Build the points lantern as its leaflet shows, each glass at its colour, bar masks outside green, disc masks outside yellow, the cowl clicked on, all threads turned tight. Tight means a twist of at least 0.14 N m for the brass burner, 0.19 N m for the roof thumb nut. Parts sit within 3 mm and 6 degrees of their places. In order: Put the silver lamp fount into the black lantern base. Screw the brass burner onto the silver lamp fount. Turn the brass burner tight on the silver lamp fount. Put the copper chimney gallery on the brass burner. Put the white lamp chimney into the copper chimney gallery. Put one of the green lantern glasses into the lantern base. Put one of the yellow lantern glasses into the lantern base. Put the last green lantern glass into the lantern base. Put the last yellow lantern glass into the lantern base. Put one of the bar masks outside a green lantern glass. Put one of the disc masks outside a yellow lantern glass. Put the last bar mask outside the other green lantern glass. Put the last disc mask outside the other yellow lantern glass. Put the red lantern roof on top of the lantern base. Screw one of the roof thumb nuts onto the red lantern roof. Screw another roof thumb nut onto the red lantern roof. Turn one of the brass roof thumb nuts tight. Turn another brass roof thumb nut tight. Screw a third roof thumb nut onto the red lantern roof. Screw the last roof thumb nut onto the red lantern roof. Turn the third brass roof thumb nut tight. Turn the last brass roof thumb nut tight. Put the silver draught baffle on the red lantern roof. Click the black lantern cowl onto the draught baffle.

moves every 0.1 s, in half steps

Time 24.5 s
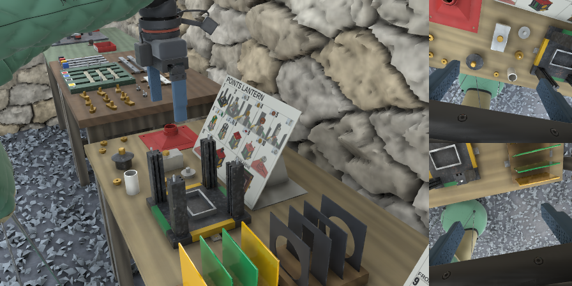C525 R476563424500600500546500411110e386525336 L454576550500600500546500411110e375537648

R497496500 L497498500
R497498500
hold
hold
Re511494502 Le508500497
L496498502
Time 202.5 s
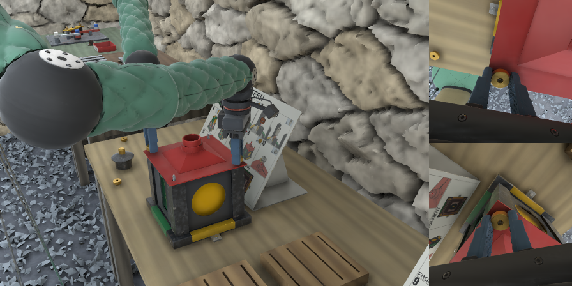C525 R509616473499600500467500406023e446535366 L453616492500600500536500407025e415518605

R499494502498604499500 L494496498499608502500
R499494502498604499500 L494496498500608500500
R499494502498604499500 L494496498500608500500
R497494500497604500500e501520514 L494496498499608502500
R499494502497604500500 L493496499499608502500
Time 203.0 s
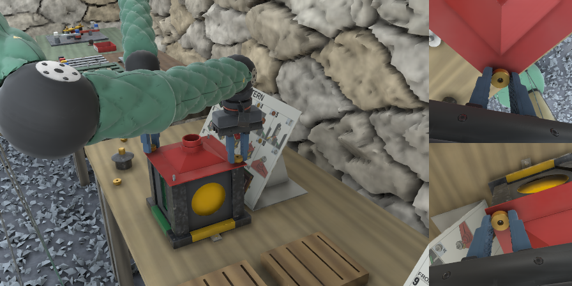C525 R509616473500600500403500474023e444538366 L453616492500600500440500420025e417510602

R499494502498600499500 L494496500500602500500
R499494502500574500500 L494496500500576500500
R497494500500544500500 L494496500500544500500
R497494500500520500500 L494496500500520500500
hold
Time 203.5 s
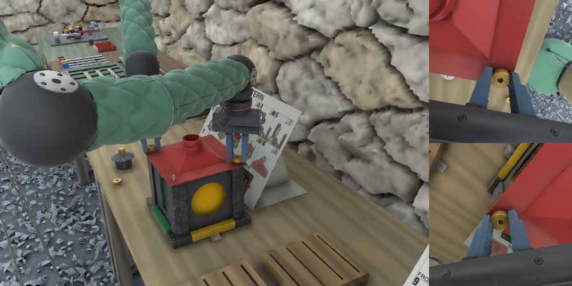C525 R509616473500600500402499521023e443541366 L453616492500600500410500457025e418506601

hold
hold
hold
R496492502
R497490503
hold
hold
R496490502500500500513 L494496500500498500511
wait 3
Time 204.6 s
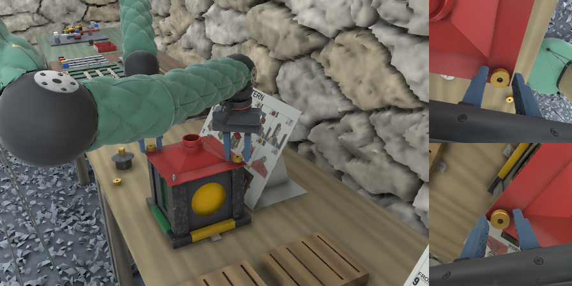C525 R509616473500600501402500522036e443541366 L453616492500600500409500458036e418506601

R496498502500482500500e511500512 L497496500500482500500
R499500502500440500500 L500498500500440500500
R500498500500404500500 L500498500500404500500
R497498500500392500500 L499498502500390500500
R494496500500386500500 L496496502500386500500
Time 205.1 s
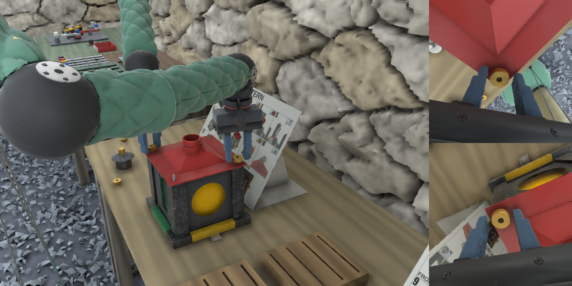C525 R509616474500600500404500473036e445538366 L453616492500600500440500420036e417510602

R494496500500386500500e515490513 L496496502500386500500
R497496500500386500500 L496496502500386500500
R500496500500388500500 L497498500500388500500
R497496500500388500500 L497498500500388500500
R497496500500386500500e512492511 L497498500501386498500
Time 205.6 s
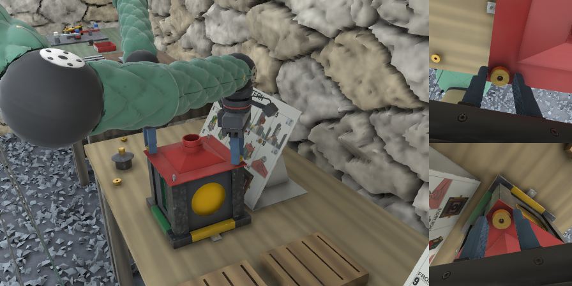C525 R509616474500600500474500403036e446535366 L453616492499600500539500408036e415518605

R497496500500388500500 L497498500501388498500
R499494502500386500500 L497498500500386500500
R496496502500388500500 L497496500498388499500
R497496500500386500500e512492511 L496496502501386498500
R497496500500386500500 L496496502501386498500e490538496
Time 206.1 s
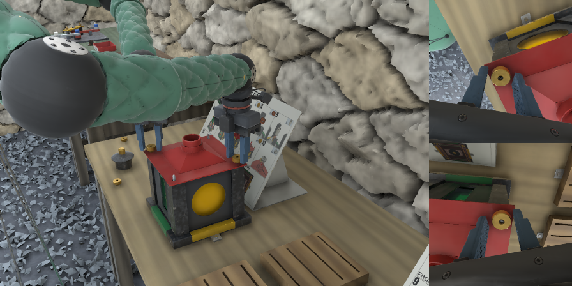C525 R509616473500600500570500429036e448531366 L453616492500600500599500487036e411528607

R497496500500388500500 L497498500500388500500
R496496502500386500500 L497498500500386500500
R496498502500386500500 L497498500500386500500
R499496502500386500500 L497496500501386498500
R499496502500386500500e511490509 L497498500501388498500
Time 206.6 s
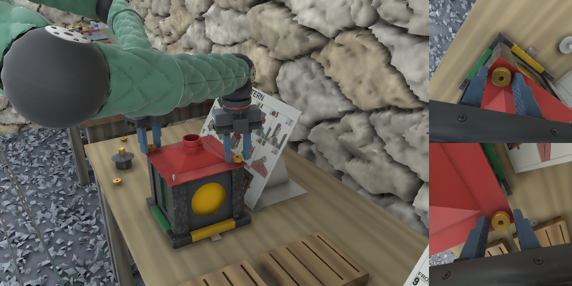C525 R509616474500600500594500533036e449528366 L453616492500600500554500584036e407539608

R497496500500386500500 L497498500500386500500
R497494500500388500500 L496498502500386500500
R497496500500388500500 L497498503501386498500
R497496500500388500500 L497498500501390498500
R497496500500386500500 L498498499500386500500
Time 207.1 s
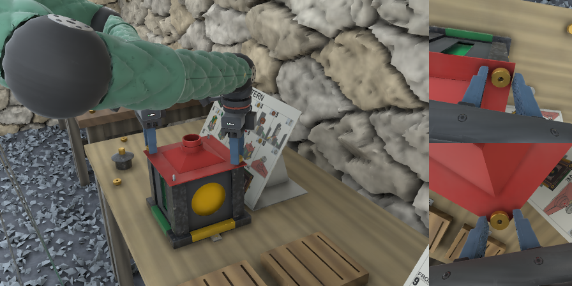C525 R509616473500600500518500598036e450525367 L453616492500600500454500589036e400553607

R497496500500388500500e512494513 L497496500500388500500
R497496500500402500500 L497496500501402498500
R497496500500430500500 L497498500501432498500
R496498502500464500500 L497498500500464500500
R497498500500484500500
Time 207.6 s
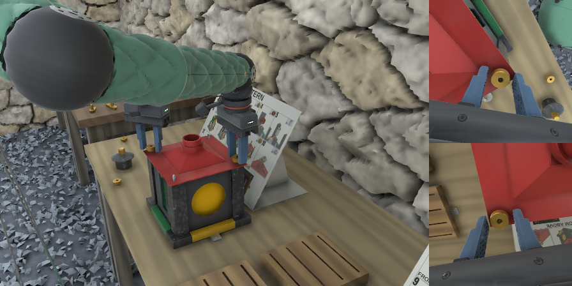C525 R509616473500600500447500585036e451523367 L453616492500600500406500535036e394565604

hold
hold
R496496502500502500464 L497498500500500500464
hold
hold
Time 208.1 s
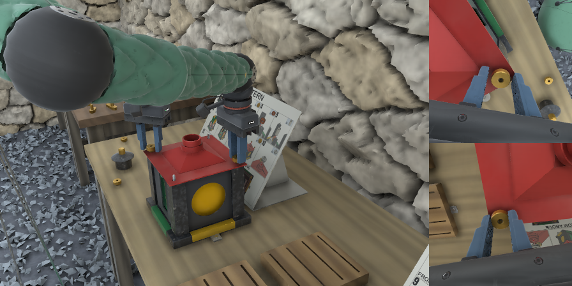C525 R509616473500600500446500584023e451523367 L453616492499600500406499533026e394565604

hold
L497496500
hold
R495496503500516500500 L497496500500518500500
R496496502500558500500 L497496500500560500500
R497496503500596500500 L497496500498596499500
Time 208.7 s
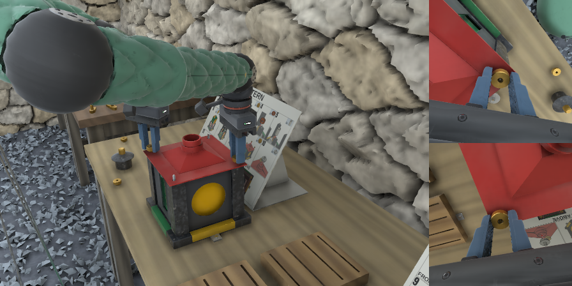C525 R509616473500600500470500596023e451524367 L453616492499600500419499558025e396562605

R496496505500612500500e504516511 L497496500498610499500
R496496505501616498500 L499496502500614500500
R496496505500616500500 L500496500498614499500
R496496505500616500500 L498496499498614499500
R496496505500614500500e504514511 L498496499498616499500
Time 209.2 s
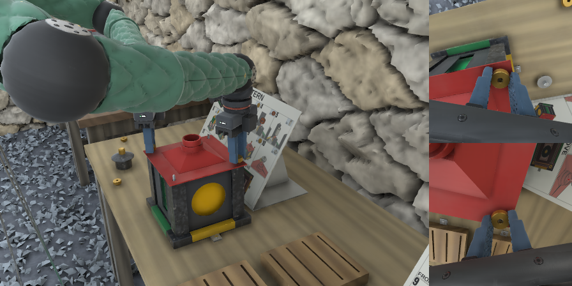C525 R509616473500600500568500573023e450527366 L452616492499600500509500600025e403547607

R496496505500612500500 L500496497498612499500
R496496505498614499500 L500496497498612499500
R496496505498616499500 L500496497498616499500
R496496505500612500500 L498496496497612500500
R496496505501616498500e502516510 L498496496497614500500
